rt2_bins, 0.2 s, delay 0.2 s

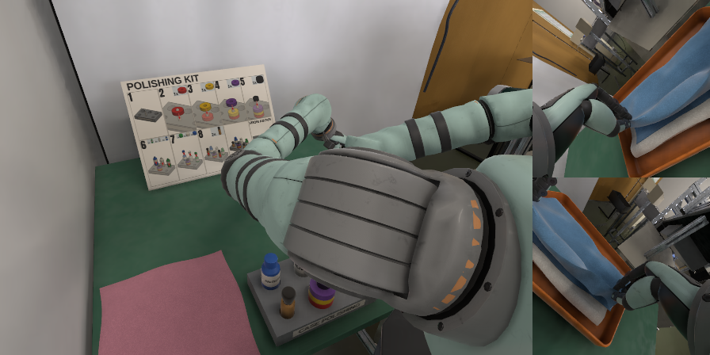R 454 89 61, 0 0 -100, 54 -84 0, 0, tips 15 38 102, 18 49 105, 3 43 104. L 627 173 66, 5 1 -100, -58 81 -2, 0, tips 9 -31 103, 17 -37 104, 3 -45 103. Base. Camera -118 295 532, 81 8 -58, 10 -99 0

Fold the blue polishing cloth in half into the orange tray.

0 130 125 125 128 128 128 255 128 128 128 128 128 128 128 128 128 131 123 125 128 128 128 255 128 128 128 128 128 128 128 128 128 128 128 128
